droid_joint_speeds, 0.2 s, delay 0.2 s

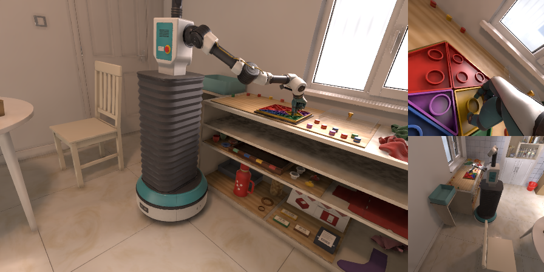R joints 30 51 49 65 -57 -36, 469 -655 838, 2 0 -100, 100 -2 2, 21, tips 14 21 124, 15 71 126, 6 45 64, -10 42 57, -22 41 52. Torso joints 360. Base. Camera -976 -1030 1215, 73 56 -40, 63 -77 7

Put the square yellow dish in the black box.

[-0.17, 0.12, 0.41, 0.04, -0.13, 0.25, 0.67, 0.000, -0.011, 0.000, 0.000, 0.020, 0.000, 0.000, -0.003, 0.027, 0.001, -0.006, 0.020, -0.004, 0.002, 0.010, 0.000, 0.000, 0.000, 0.00]
